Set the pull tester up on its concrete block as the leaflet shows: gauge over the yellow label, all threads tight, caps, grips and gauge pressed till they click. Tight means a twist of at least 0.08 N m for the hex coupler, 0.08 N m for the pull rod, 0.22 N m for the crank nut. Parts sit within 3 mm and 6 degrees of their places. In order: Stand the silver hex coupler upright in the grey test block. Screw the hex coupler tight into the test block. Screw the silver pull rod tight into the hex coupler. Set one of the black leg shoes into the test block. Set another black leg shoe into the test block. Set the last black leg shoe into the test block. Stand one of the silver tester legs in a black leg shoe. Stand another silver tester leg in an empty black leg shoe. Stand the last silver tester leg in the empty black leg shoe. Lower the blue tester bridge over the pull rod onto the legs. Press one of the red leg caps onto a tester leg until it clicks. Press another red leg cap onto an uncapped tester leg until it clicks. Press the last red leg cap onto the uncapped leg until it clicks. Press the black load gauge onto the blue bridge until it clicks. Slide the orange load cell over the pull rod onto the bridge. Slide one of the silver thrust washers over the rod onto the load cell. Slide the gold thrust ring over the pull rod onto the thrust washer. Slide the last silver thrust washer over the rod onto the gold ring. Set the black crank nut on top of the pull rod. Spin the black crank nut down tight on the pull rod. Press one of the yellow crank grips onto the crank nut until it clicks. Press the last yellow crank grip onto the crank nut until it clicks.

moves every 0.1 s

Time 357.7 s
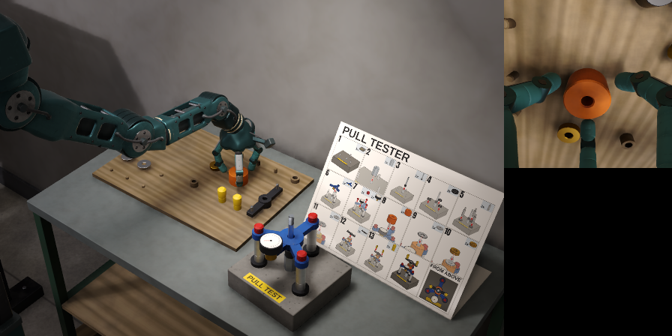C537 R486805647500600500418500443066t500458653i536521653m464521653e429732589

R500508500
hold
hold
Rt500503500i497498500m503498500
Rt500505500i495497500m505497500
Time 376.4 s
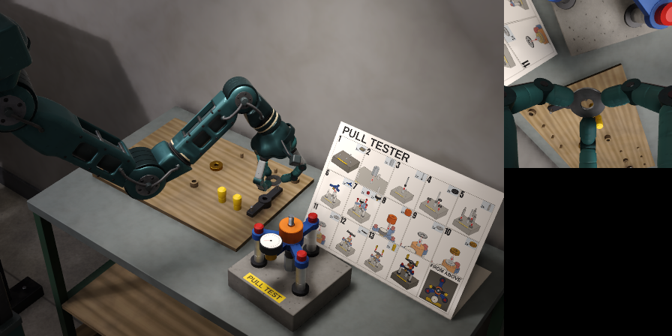C537 R509764584500600501400500504032t500475636i521512636m479512636e439740562

R518481445499513500500
R515482446499512500500
R512484450500511500500
R507487461500508500500
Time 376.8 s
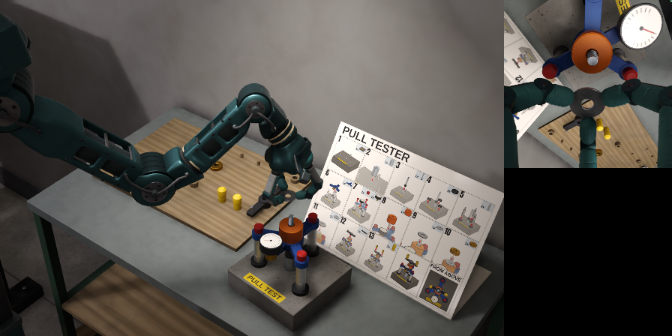C537 R516757562500600501402500522032t500475636i521512636m479512636e446737553

R504491473499506500500
R502495486
hold
hold
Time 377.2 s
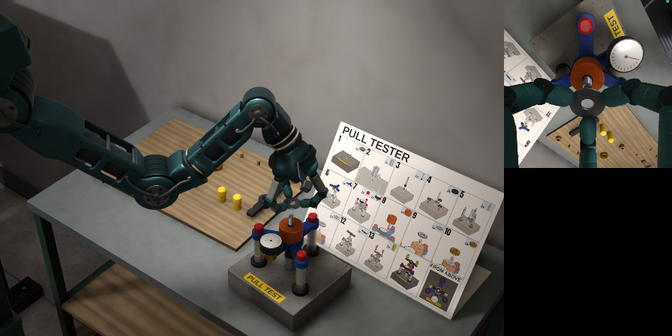C537 R517754554500600500404500527032t500475636i521512636m479512636e448735550

hold
R500507502
R499513503
R499516502
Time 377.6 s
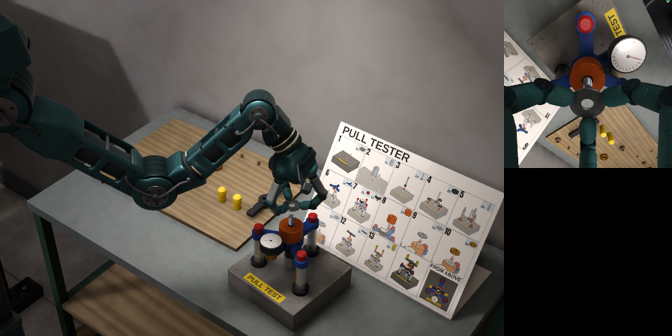C537 R517757555500600500404500527032t500475636i521512636m479512636e446736550

R500516501
R500513501
R500509500
R500506500
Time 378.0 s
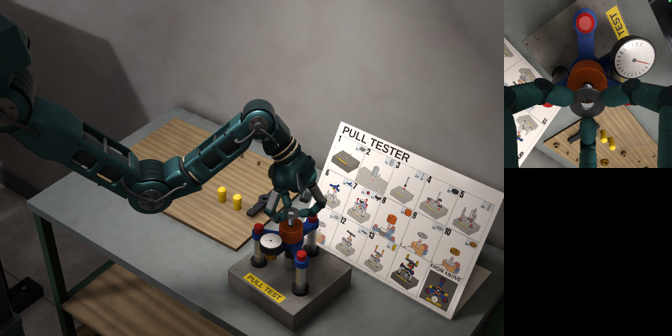C537 R517762555500600500404500527032t500475636i521512636m479512636e444739550

R500506500
R500508500
R499511501
R500514501
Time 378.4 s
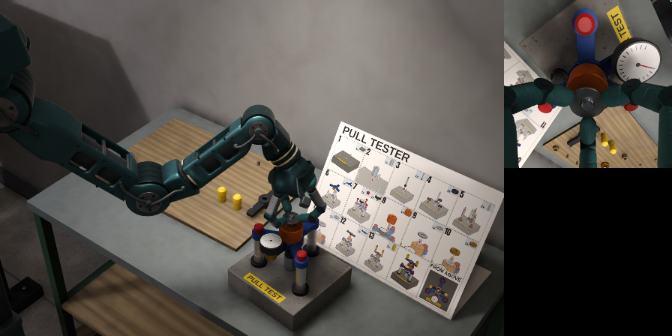C537 R517766555500600500404500527032t500475636i521512636m479512636e443740550

R500515501
R500510501
hold
Rm509495496
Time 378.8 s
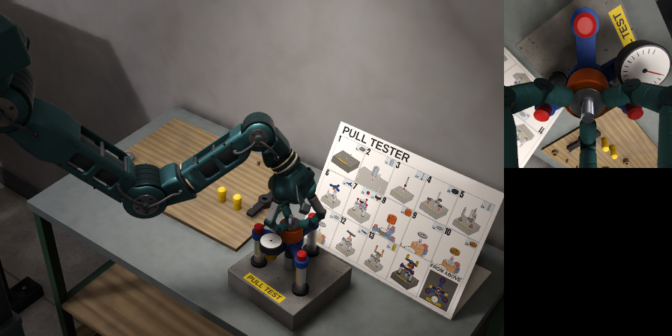C537 R517769555500600500404500527032t500475636i521512636m479512636e442741550

hold
Rt500506497i493496496m507496497
Rt500502499i497498499m502499499
Rt500499500i501500500m499500500
Rt500498500i501501500m499501500
Rt500497500i502501500m498501500
Rt500497500i503502500m497502500
Rt500494501i506504501m494504501
Rt500493501i507504501m493504501
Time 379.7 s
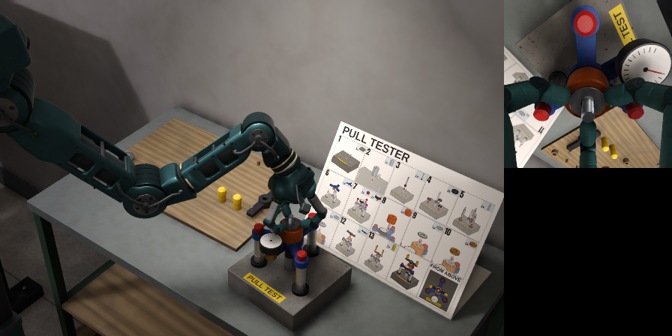C537 R517769555500600500404500527041t500471636i524514636m475514636e442741550

Ri507504501m493504501
Rt500495501i506503501m498501500
R500499499t500501500i502501501
R500491499i499499500
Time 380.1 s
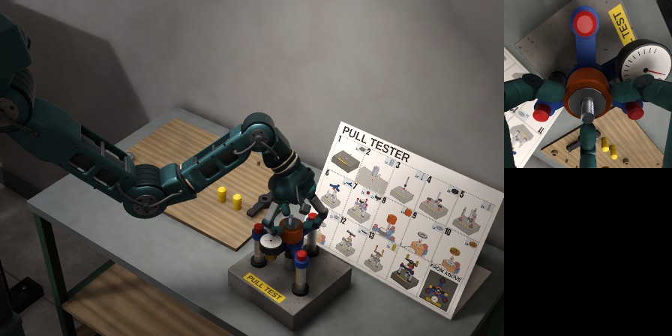C537 R517769555500600500404500527051t500466637i530517637m472516637e442741550

R500481500
R500472501
R500470504
R500479517500497500500
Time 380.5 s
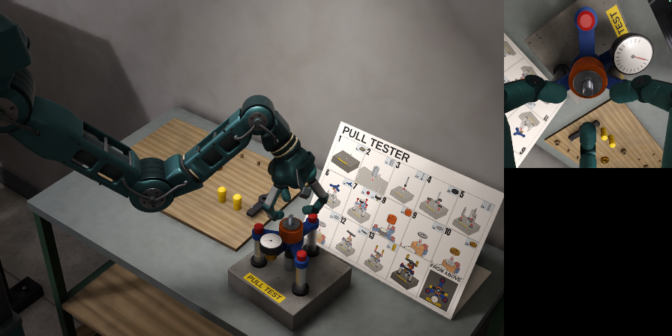C537 R517758556500600500404500526048t500468637i528516637m472516636e445738551

R500491533500493500500
R499503547500490500500
R497509555500488500500
R493513557500488500500
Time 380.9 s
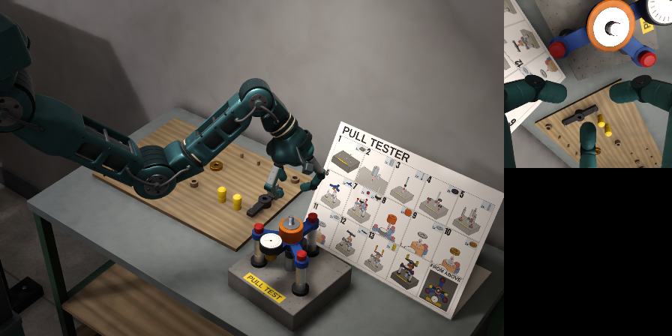C537 R516760576500600500401500511048t500468637i528516637m472516636e445736559

R491513557501488500500
R489513556501488500500
R487513556500488500500
R484513555500488499500
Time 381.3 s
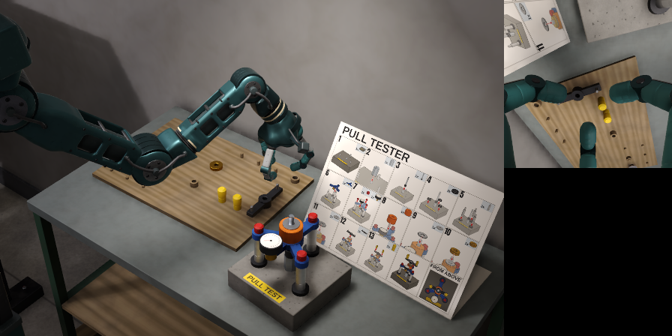C537 R511766600500600499400500494048t500468637i528516637m472516636e441735569

R481512555501488499500
R478512554501489500500
R477512553501489500500
R475512551500489500500
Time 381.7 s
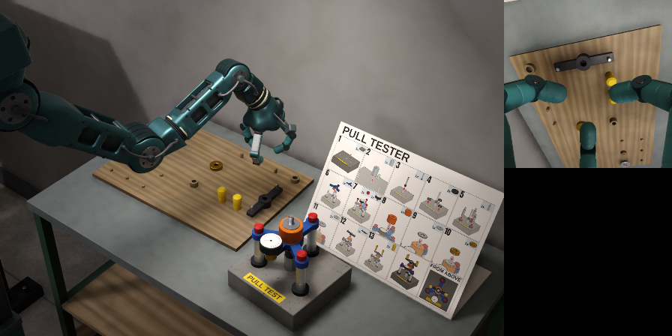C537 R502771623500600500403500477048t500468637i528516637m472516636e436734579

R473512551500488500500
R470512550501488500500
R468513548501489500500
R466512546501489500500
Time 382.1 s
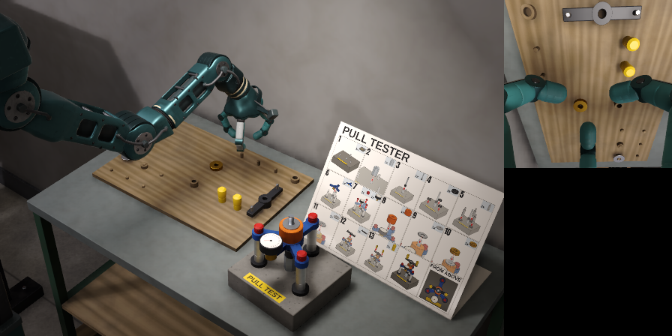C537 R489776643500600500408500461048t500468637i528516637m472516636e430733588

R464512545500489500500
R465511541500489500500
R466510536501490500500
R473508527501493500500
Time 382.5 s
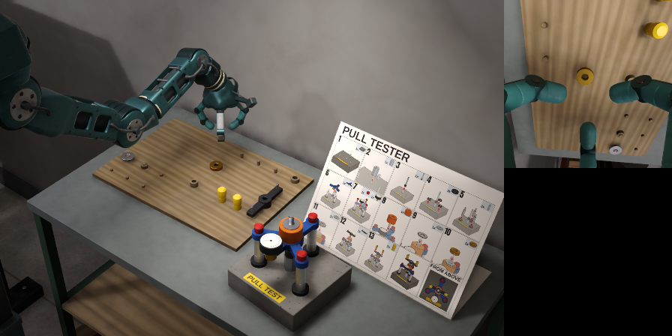C537 R474781660500600500415500448048t500468637i528516637m472516636e423730595

R481505519501495500500
R491502509
hold
R500501500500500500500
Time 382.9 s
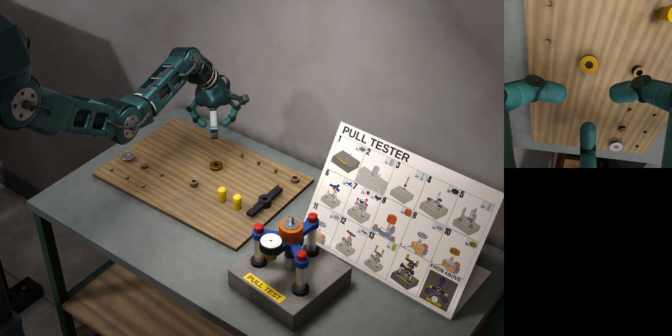C537 R471782663500600500416500445048t500468637i528516637m472516636e421730598

R500500500
R500500500
R500505500e500505500
R500513500e500513500
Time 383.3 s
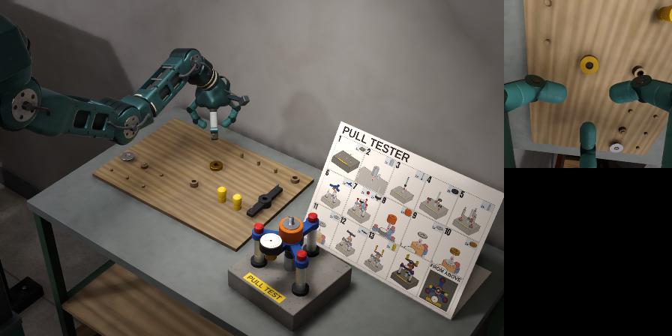C537 R471783663500600500416500445048t500468637i528516637m472516636e421730598

R500521500e500520500
R500526500e500523499
R500527500e500523499
R500523500e500522500
